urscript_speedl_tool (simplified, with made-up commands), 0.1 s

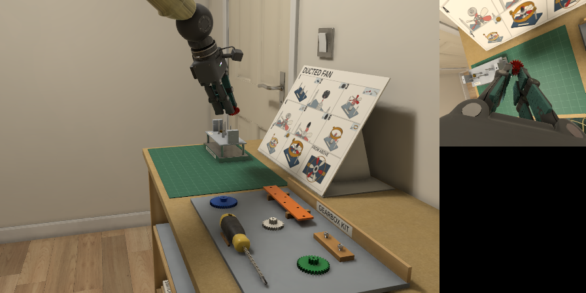R 11 181 1112, 30 89 33, -30 42 -86, 15. Base. Camera 360, 0 25 97, 100 1 0

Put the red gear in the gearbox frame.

speedl(in_tool([-0.108, -0.197, 0.061, -0.30, -0.28, -0.94]), a=5)
rq_move(235)
set_base([0.000, 0.000, 0.00])
